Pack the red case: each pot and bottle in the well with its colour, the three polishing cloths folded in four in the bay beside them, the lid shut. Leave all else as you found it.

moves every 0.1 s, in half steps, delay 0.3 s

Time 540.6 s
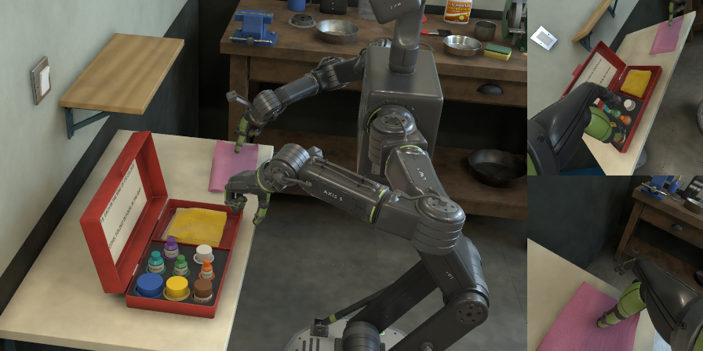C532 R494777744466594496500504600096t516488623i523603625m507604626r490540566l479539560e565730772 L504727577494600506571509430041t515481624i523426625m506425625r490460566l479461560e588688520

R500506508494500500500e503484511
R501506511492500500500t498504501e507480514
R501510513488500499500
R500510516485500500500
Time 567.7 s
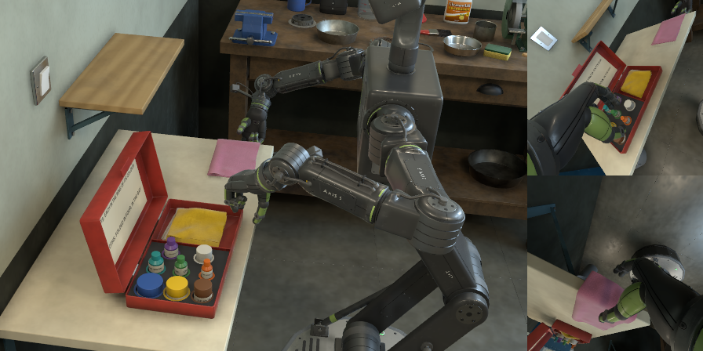C532 R494785753467510406500599510086t515497625i524598626m506598625r490540566l479539559e580724779 L504726577494600506571509430041t515481624i523426625m506425625r490460566l479461560e588688520

R498500491477500500500t500500499i500498500
R501500490478500498500t500502500m500497500
R501500490480500499500t500499499m500499500
R501498490481500501500t500503500i500499500m500497500
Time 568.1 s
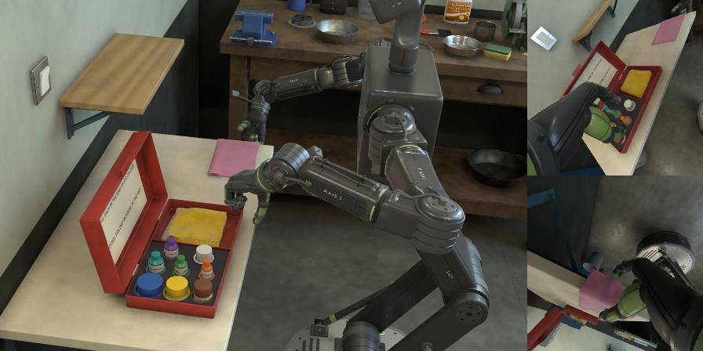C532 R494784752467493406500600492082t515499625i524596626m506596625r490540566l479539559e576729775 L504726577494600506571509430041t515481624i523426625m506425625r490460566l479461560e588688520

R500494492485500500500t500499500i500501500m500500501
R500490492490500499500t500499500i500499500
R502488494494500500500t500499500i500501500m500499500
R503488495t500506500i500498500m500497499l500500499
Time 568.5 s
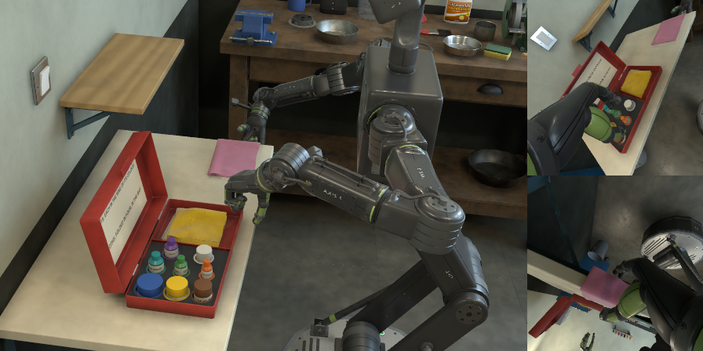C532 R494784751467479408500597478078t515501625i524594626m506593625r490540566l479539559e573734772 L504726577494600506571509430041t515481624i523426625m506425625r490460566l479461560e588688520

R503486497t500499500i500501500m500501500l499500500
R501486498t500506500i500497500m500498500l500500499
R501488498t500498500i500499500m500501500l500500501
R501490498
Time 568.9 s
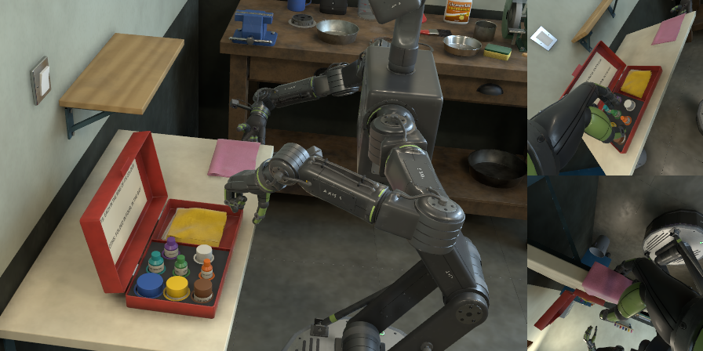C532 R494781749467475409500597474076t515502625i524594626m506592625r490540566l479539559e573734771 L504726577494600506571509430041t515481624i523426625m506425625r490460566l479461560e588688520

hold
hold
hold
hold
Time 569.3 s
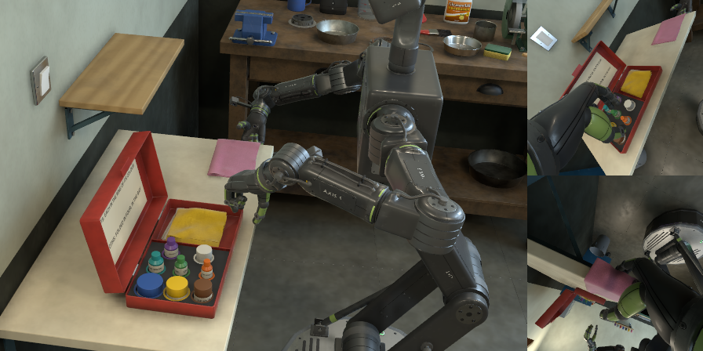C532 R494779749467476409500597474076t515502625i524593626m506593625r490540566l478539560e574733773 L504726577494600506571509430041t515481624i523426625m506425625r490460566l479461560e588688520

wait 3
Rt500501500m500499500
R501498502t500506500i500498500m500496500r500500499l501500498
R503498505t500502500i500499500m500498500r500500501l501500500
R502498507t500507500i500496500m500496500r500501498l500500498
R504498509t500498500i500500499m500502500r500500501l500500501
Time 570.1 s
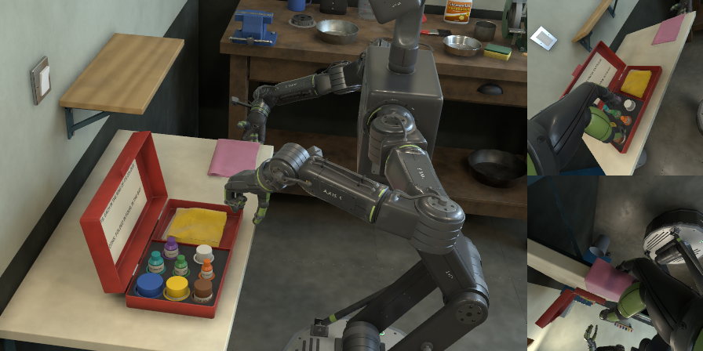C532 R494779749467476409500597474077t515501625i524593626m506592625r490540566l478539560e574733773 L504726577494600506571509430041t515481624i523426625m506425625r490460566l479461560e588688520

R503498511t500498500i500501500m500499500
R503496513i500501500m500502500
R503496511i500498500m500499500
R504496509t500504500i500495500m500498500r500500499l500500499
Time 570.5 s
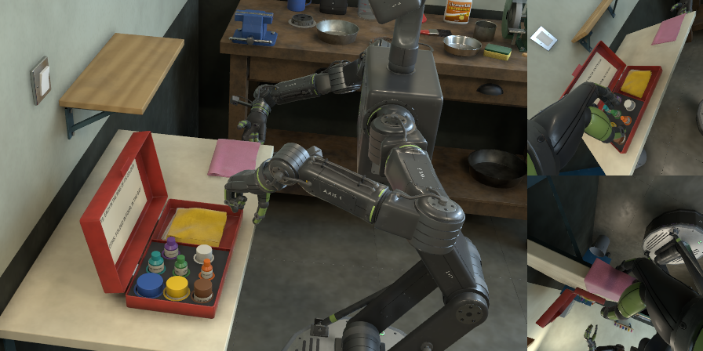C532 R494779751467476409500597474071t515505625i524591625m506590625r490540565l479539559e574733773 L504726577494600506571509430041t515481624i523426625m506425625r490460566l479461560e588688520

R504496509t500502500i500498500m500498500r500501500l500500499
R502494509t500503500i500498500m500497500
R502494509502500501500l500500501
R502492507504500499500t500503500i500497500m500498500l501500500
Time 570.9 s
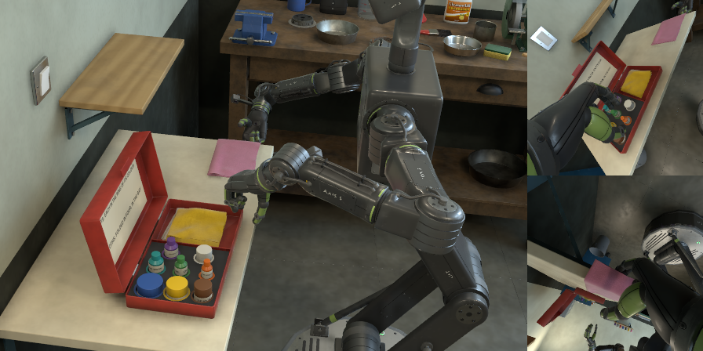C532 R495779753467476409500597474071t515504625i524589625m506590625r490540566l479539560e573733773 L504726577494600506571509430041t515481624i523426625m506425625r490460566l479461560e588688520

R503492505506500500500m500498500r500499500
R503492503508500500500m500498500
R503492503510500501500t500507500i500495500m500495500r500500497l500500498
R501490502510500501500t500499500i500499500m500499500r499500500l500500501
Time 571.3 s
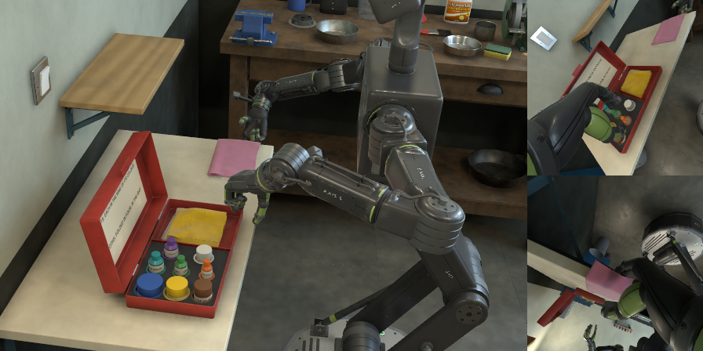C532 R495778755467478408500597476064t515507625i524586625m506587625r490541566l479539559e573732773 L504726577494600506571509430041t515481624i523426625m506425625r490460566l479461560e588688520

R502490501510500501500t500505500i500497500m500497500r500500499l500500499
R502490501510500501500t500502499i500498500r500500501l500500501
R502490501512500501500
R502490499513500499500t500502500i500497500m500497500r500500501
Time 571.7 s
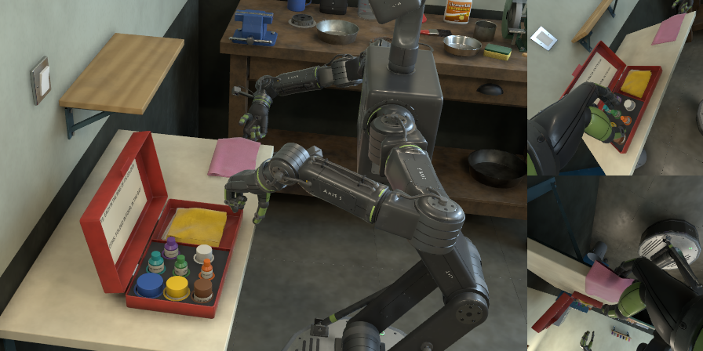C532 R495777755467484407500599483058t515510625i524583625m506583625r490540565l479539559e576729776 L504726577494600506571509430041t515481624i523426625m506425625r490460566l479461560e588688520

R501490498513500499500t500504500
R501492498513500499500t500503500i500496500m500496500
R501492498512500501500t500505500r500500499
R502492499510500501500t500499500i500499500m500499500r500501500
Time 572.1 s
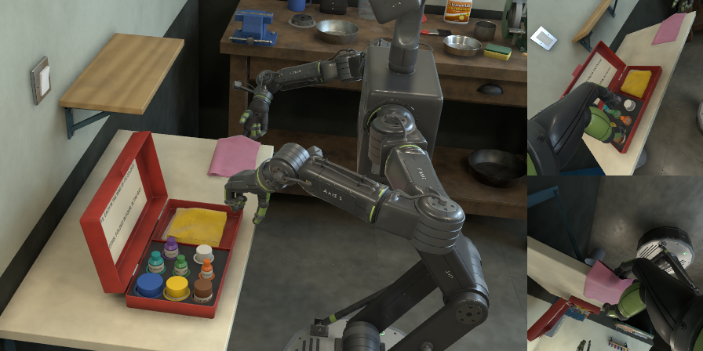C532 R496775755467492406500600492051t515514624i524580625m506580625r490540566l479539559e579725778 L504726577494600506571509430041t515481624i523426625m506425625r490460566l479461560e588688520

R502492499510500501500t500506499i500497499m500497499r500500499
R501494498508500500500t500499500i500499500m500499500r500500501
R500496500
hold
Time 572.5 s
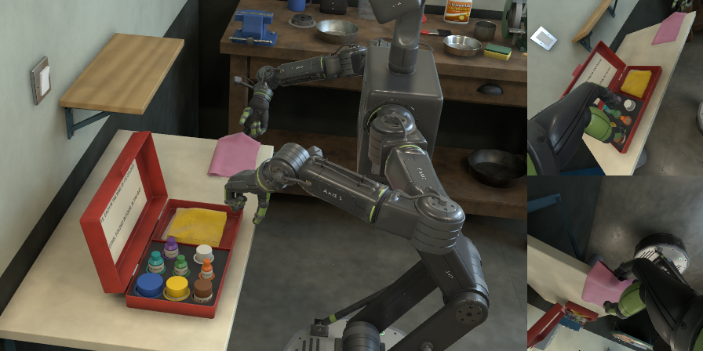C532 R496774755467500406500600500045t515517624i524577625m506577625r490540566l479539559e581722780 L504726577494600506571509430041t515481624i523426625m506425625r490460566l479461560e588688520

Rm500501500
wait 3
R500498500502500501500t500503500i500498500m500499500r500500499
Rt500508499i500496499m500496499r500500498l500500499
R502500501504500499500t500502500i500499500m500499500r500500499l501500500
R502500501504500499500t500506499i500497499m500496499r500500499l500500499
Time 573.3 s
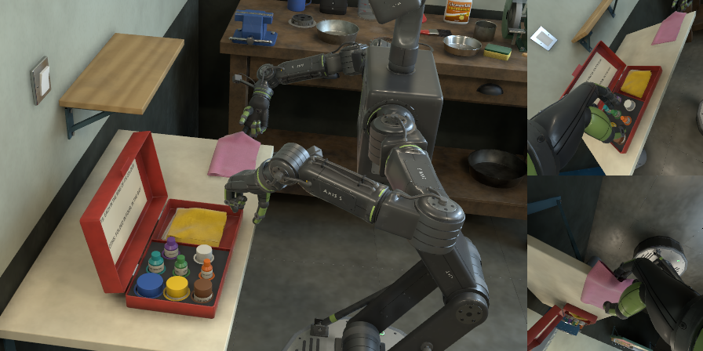C532 R496774755467503406500600503045t515517624i524576625m506577625r490540566l479539559e582720781 L504726577494600506571509430041t515481624i523426625m506425625r490460566l479461560e588688520

R502500501504500499500t500502500i500496500m500496500r500500501l500500501
R501502502506500500500t500503500
R501502502506500502500t500502501i500497501m500497501
R501502502506500502500i500497501m500496501
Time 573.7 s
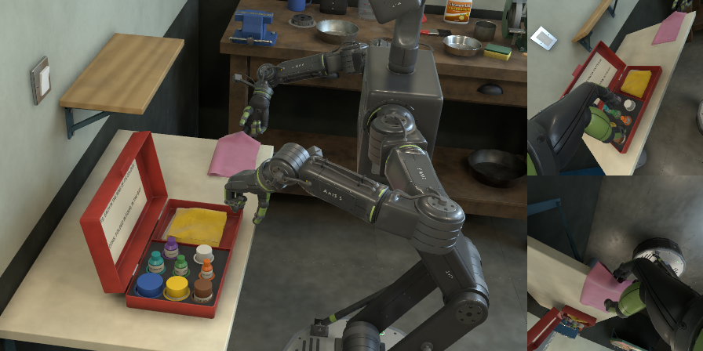C532 R496774755467505406500600505037t515522624i524574625m506574625r490540565l479539559e582720781 L504726577494600506571509430041t515481624i523426625m506425625r490460566l479461560e588688520

R501502502506500500500t500503500i500496500m500496500
R501502502506500500500i500498499m500499499
R502500501506500500500t500509498i500496499m500496499r500500498l500500498
R502502501506500500500t500501500i500499500m500499500r499500500l501500500
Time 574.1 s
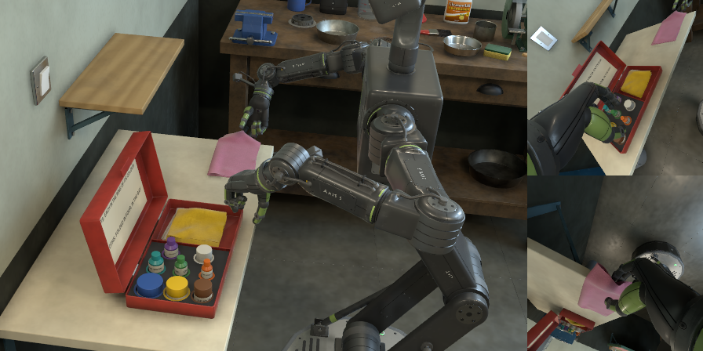C532 R496775756467509406500600509029t515525625i524569626m506569625r490540566l479539560e583719781 L504726577494600506571509430041t515481624i523426625m506425625r490460566l479461560e588688520

R501502502506500500500t500506499i500497500m500497500r500500499l500500499
R499500502506500502500t499499501i500498501m500498501r500500501l500500501
R500500500504500501500t500503500i500499500m500498500
Rt500497501m501500500
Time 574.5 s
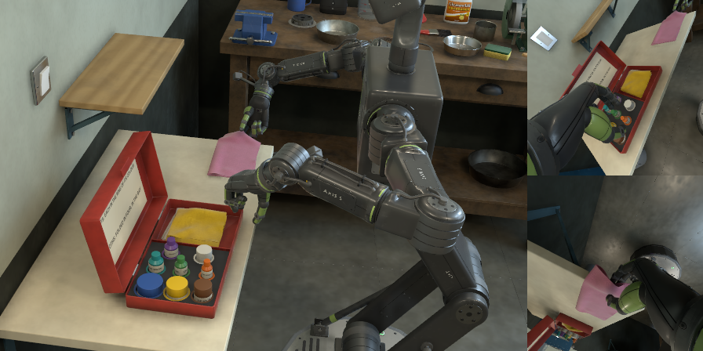C532 R496776756467513407500599514019t516531623i524565625m506565625r490540565l479539559e583718782 L504726577494600506571509430041t515481624i523426625m506425625r490460566l479461560e588688520

R502500501t500499500m500499500
hold
hold
hold
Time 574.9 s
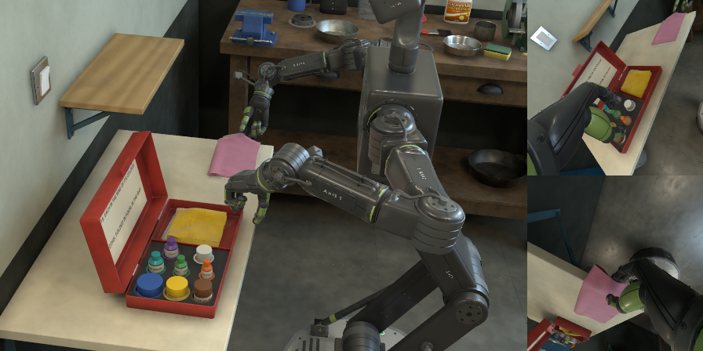C532 R496776756467516407500599517017t515532624i524563625m506564625r490540566l478539559e583717782 L504726577494600506571509430041t515481624i523426625m506425625r490460566l479461560e588688520

Rt500502500m500499500
Rt500507499i500497500m500497499r500500498l501500499
Rt500502500i500499500m500499500r500500499l501500500
Rt501507498i499496499m500496498r500500498l500500499
Rt500499500i500501500m501500500r500500501l500500501
Rt500504499i500498500m500498500r500501500l500500499
Rt501509497i500496499m500496499r500500497l501500497
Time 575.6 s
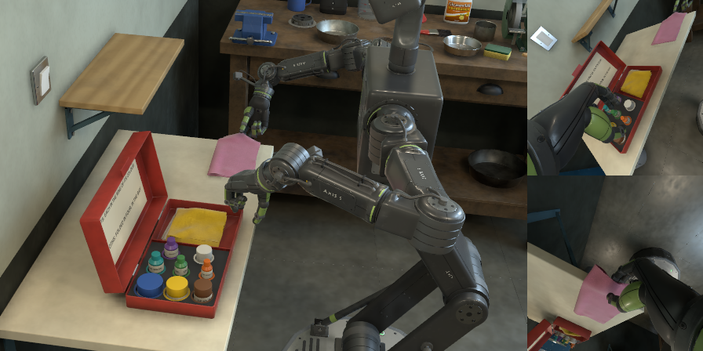C532 R496777756467516407500599517012t515535624i524562625m506561625r490540565l479539559e583717782 L504726577494600506571509430041t515481624i523426625m506425625r490460566l479461560e588688520

Rt501513496i499493498m499494498r500500497l501500497
Rt499496501i500501500m500501500r500500502l500500502
Rt500498501i500499500m500499500r500500501l500500501
Rt500503499i500497499m500497499r500501498l500501498
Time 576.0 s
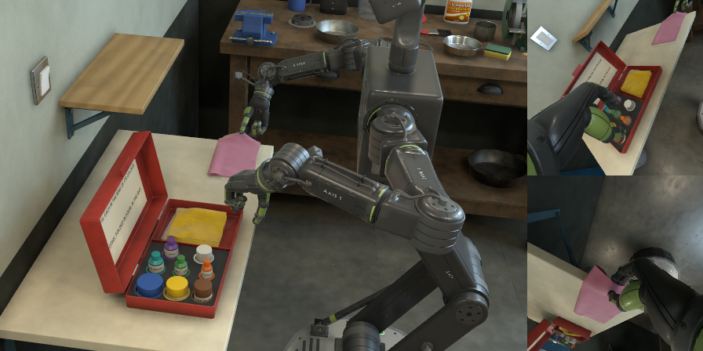C532 R496777756467516407500599517001t516542621i523558624m506557624r490540563l479539557e583717782 L504726577494600506571509430041t515481624i523426625m506425625r490460566l479461560e588688520

Rr500500497
Rt501508497i499496499m500496499r500500497
Rt501509497i499496499r500500497l501501498
Rm500496499l501501498
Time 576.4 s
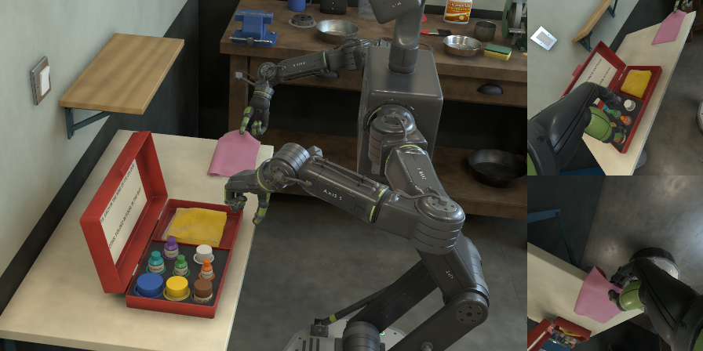C532 R496777756467516407500599517001t516541622i523558624m506556623r490541563l479539557e583717782 L504726577494600506571509430041t515481624i523426625m506425625r490460566l479461560e588688520

Rt501509497i499495499r500501497l500501498
Rt501510496m500496498l500500498
Ri499494498r500501498l500500498
Rm499495498r499501498l500501498
hold
Rr499501499
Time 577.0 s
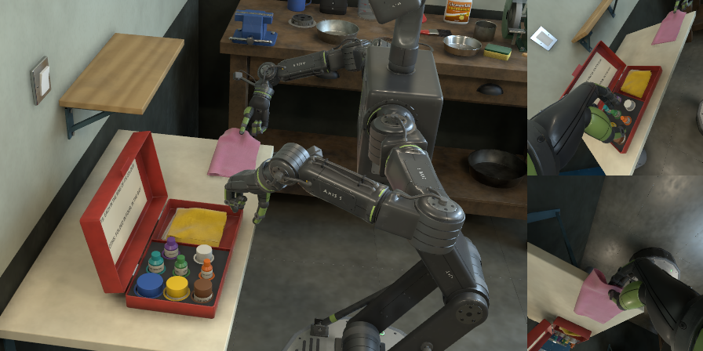C532 R496777756467516407500599517000t516542622i523557625m506554624r490541558l479541552e583717782 L504726577494600506571509430041t515481624i523426625m506425625r490460566l479461560e588688520

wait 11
R501496498502500501500
R501494498504500499500
R501490496506500500500
R502488494510500501500
R502486494512500501500
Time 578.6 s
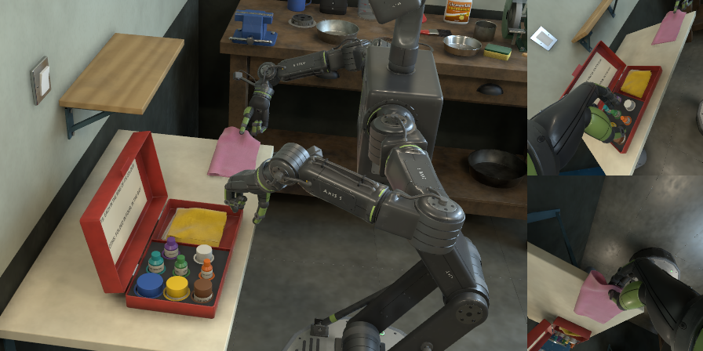C532 R496777756467516407500599517000t516542622i523557624m505554624r489543556l478542551e584717782 L504726577494600506571509430041t515481624i523426625m506425625r490460566l479461560e588688520

R502482492515500500500
R500480492516500500500
R500480492520500501500
R501480490523500500500
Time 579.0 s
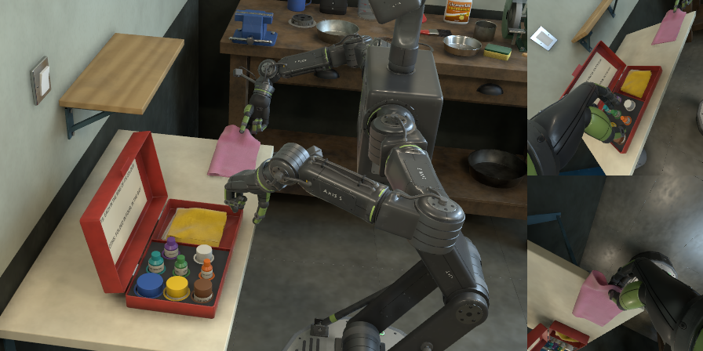C532 R496775755467523408499597524000t516542622i523557624m505554624r489543556l478542551e585714783 L504726577494600506571509430041t515481624i523426625m506425625r490460566l479461560e588688520

R499480487523500500500
R497478487525500500500
R500478485525500499500
R500478485527500499500
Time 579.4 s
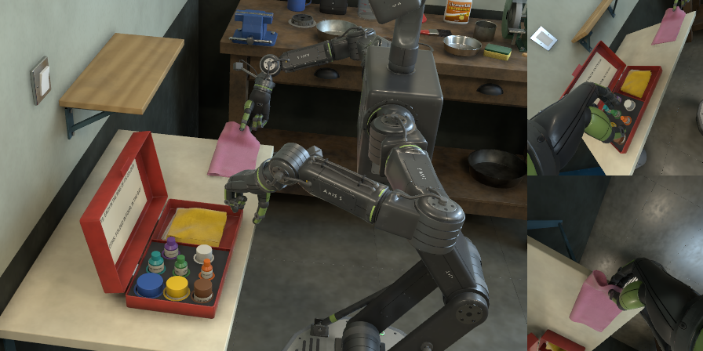C532 R496771754467536413499593538000t516542622i523557624m505554624r489543556l478542551e586709785 L504726577494600506571509430041t515481624i523426625m506425625r490460566l479461560e588688520

R498480483527500501500
R499480479529500502500
R498478477529500500500
R498478477529500500500
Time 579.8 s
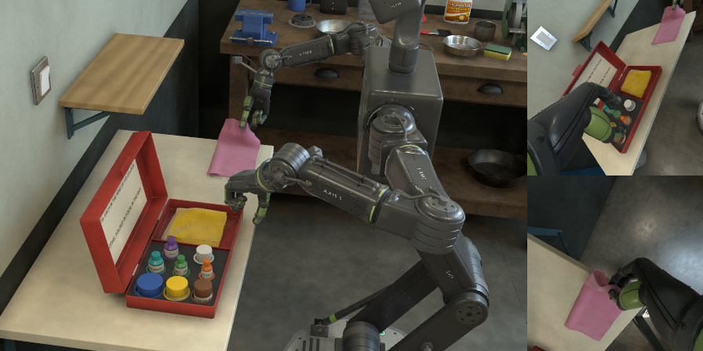C532 R496768751467552421500584555000t516543622i523557624m505554624r489543556l478542551e587705786 L504726577494600506571509430041t515481624i523426625m506425625r490460566l479461560e588688520

R498478477531500500500
R498480477531500500500
R498480477529500500500
R498480477529500500500
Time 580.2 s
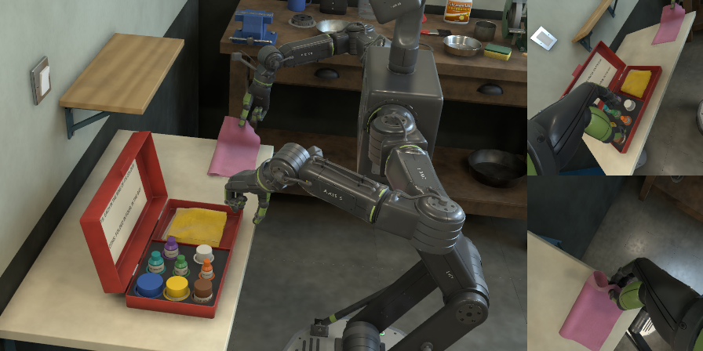C532 R496764747467567434499570572000t516543622i523557624m505554624r489543556l478542551e584706785 L504726577494600506571509430041t515481624i523426625m506425625r490460566l479461560e588688520

R497480474529500500500
R497484472529500502500
R498486470527500501500
R498490470527500499500
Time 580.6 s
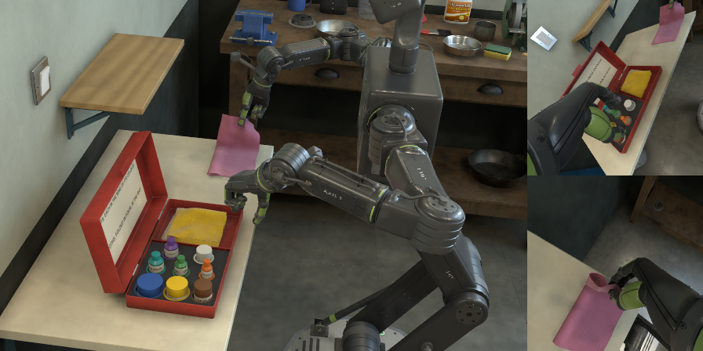C532 R495761743467580451499552585000t516543622i523557624m505554624r489543556l478542551e577711783 L504726577494600506571509430041t515481624i523426625m506425625r490460566l479461560e588688520

R498490468527500499500
R498492468525500500500e445514473
R498492468525500500500e445502475
R498492468525500500500e441492474
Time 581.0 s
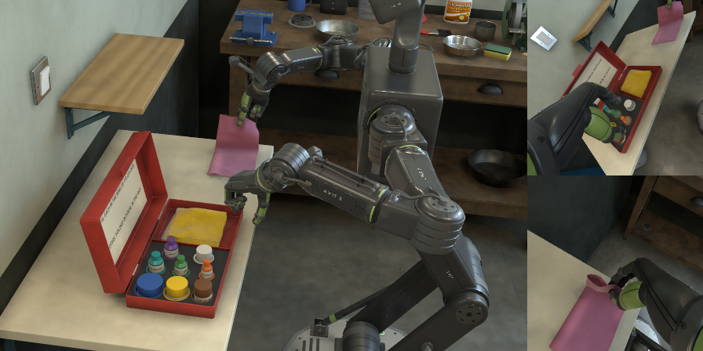C532 R495758737466589469499533594000t516543622i523557624m505554624r489543556l478542551e567717779 L504726577494600506571509430041t515481624i523426625m506425625r490460566l479461560e588688520

R497492466523500500500e433462478
R498494468523500500500e427430480
R498496470523500500500e424418473
R500502471519500499500e431428465
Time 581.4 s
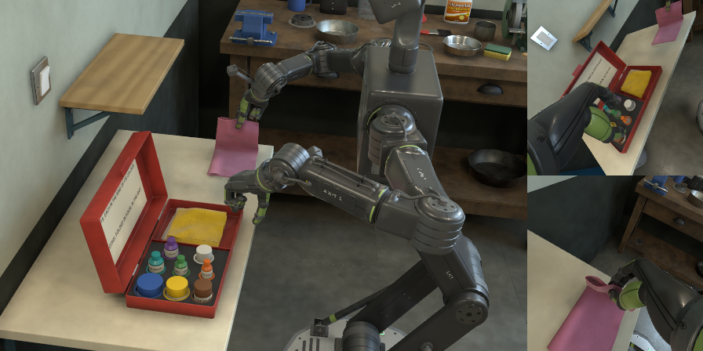C532 R494757731466593486499515599000t516543622i523557624m505554624r489543556l478542551e555718773 L503726577494600506571509430041t515481624i523426625m506425625r490460566l479461560e588688520

R500504469517500498500e434440453
R500506469517500498500e438452446
R498506468516500500500e443458443
R498508468516500500500e446464438
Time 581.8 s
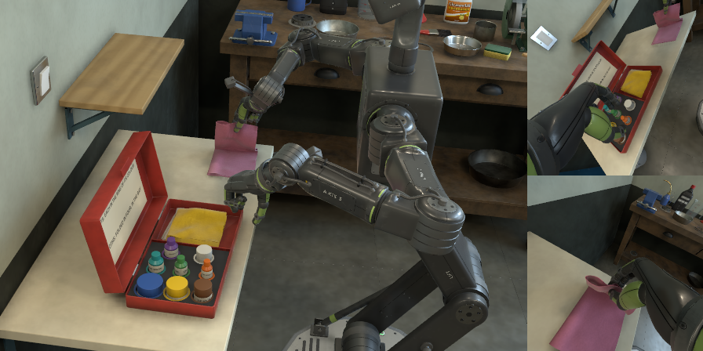C532 R493756725466594501499498600000t516543622i523557624m505554624r489543556l478542551e539703767 L503727577494600506571509430041t515481624i523426625m506425625r490460566l479461560e588688520

R500508469515500500500e453470437
R500508471515500500500e459480437
R500510471515500500500e463484438
R499512473513500499500e468490442
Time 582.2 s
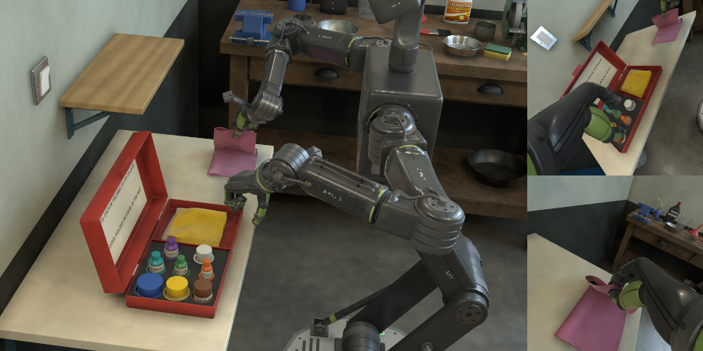C532 R493758718466593513499485599000t516543622i523557624m505554624r489543556l478542551e527694755 L503727577494600506571509430041t515481624i523426625m506425625r490460566l479461560e588688520

R499514475510500501500e475496448
R500514475508500500500e478500451
R500514477508500500500e482502452
R501514482508500500500e486508459
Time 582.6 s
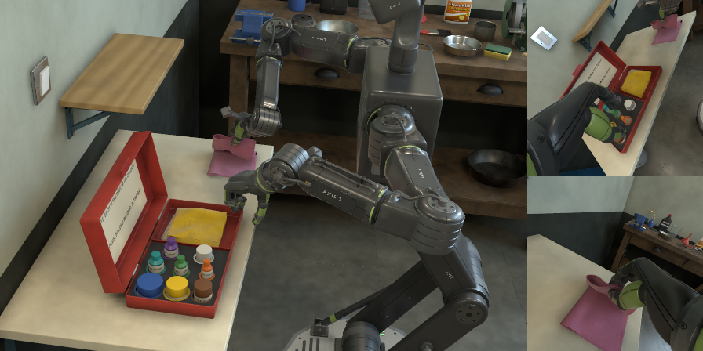C532 R492760713466591523499476597000t516543622i523557624m505554624r489543556l478542551e519690741 L503727577494600506571509430041t515481624i523426625m506425625r490460566l479461560e588688520

R500514484506500500500e489510464
R501510488504500499500e492502475
R502504492
R501500498
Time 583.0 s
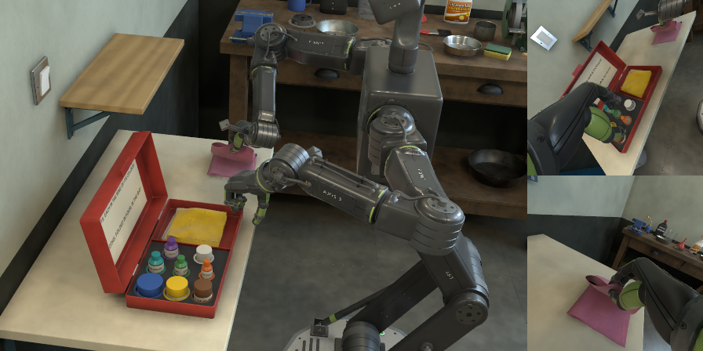C532 R492764707465589530500468595000t516543622i523557624m505554624r489543556l478542551e515691731 L503727577494600506571509430041t515481624i523426625m506425625r490460566l479461560e588688520

R502500501
hold
hold
hold
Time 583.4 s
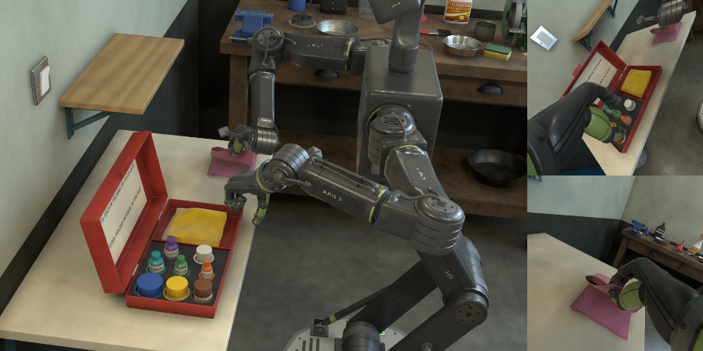C532 R491766705466589532499466594000t516543622i523557624m505554624r489543556l478542551e514692728 L503727577494600506571509430041t515481624i523426625m506425625r490460566l479461560e588688520

hold
R501498502
R503498505
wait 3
R502500501502500501500
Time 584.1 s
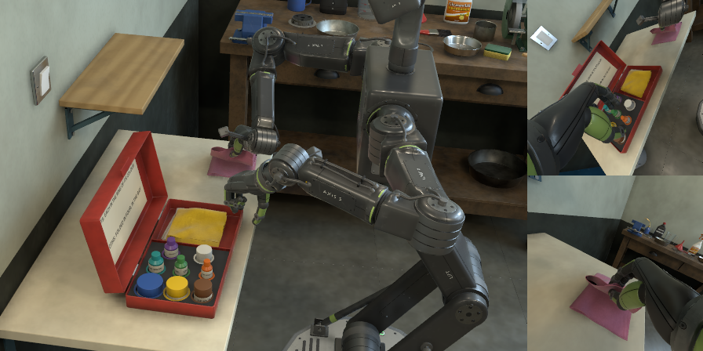C532 R491766706466589531499466594000t516543622i523557624m505554624r489543556l478542551e514692728 L503727577494600506571509430041t515481624i523426625m506425625r490460566l479461560e588688520

R501502498
R501504496
R502506494
R502510492
R503512490502500501500
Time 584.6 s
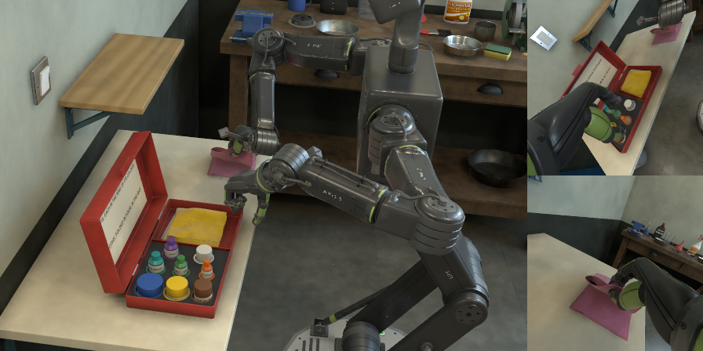C532 R491766705466588532499465594000t516543622i523557624m505554624r489543556l478542551e514692727 L503727577494600506571509430041t515481624i523426625m506425625r490460566l479461560e588688520

R503512490
R501512490502500501500
R501512490
R503510490502500501500
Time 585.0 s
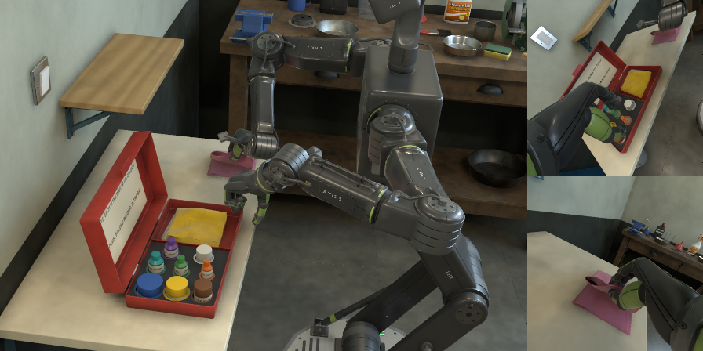C532 R491768704466588533500465594000t516543622i523557624m505554624r489543556l478542551e513694725 L503727577494600506571509430041t515481624i523426625m506425625r490460566l479461560e588688520

R502508492
R502508492
R502506494500498500500
hold
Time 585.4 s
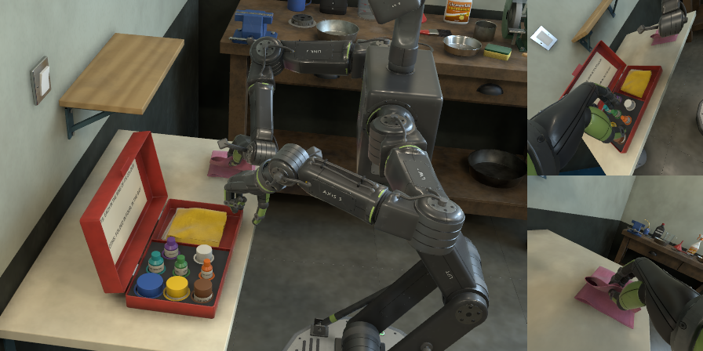C532 R491771701466587534500463593000t516543622i523557624m505554624r489543556l478542551e513697721 L503727577494600506571509430041t515481624i523426625m506425625r490460566l479461560e588688520

R502500501500500500500
hold
hold
hold
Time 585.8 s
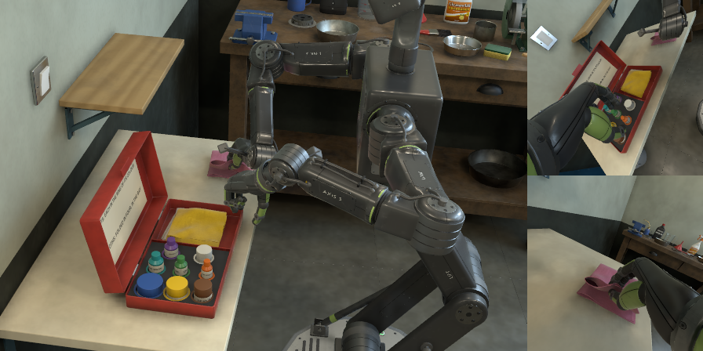C532 R491772700465587534499463593000t516543622i523557624m505554624r489543556l478542551e513698720 L503727577494600506571509430041t515481624i523426625m506425625r490460566l479461560e588688520

hold
R502498501
Rt501508497m500497498l500500501
R501498498t500501500i500498500m501500500r500500502e498496491
R501496498t499492502i501503500m501506501r501498507l501499504e497492487
R501496496t499489503i501504501m501507502r501498508l501498505e498496491
R503496497t499487502i501507501m500509501e499498496
R502496499t500493501r500499503
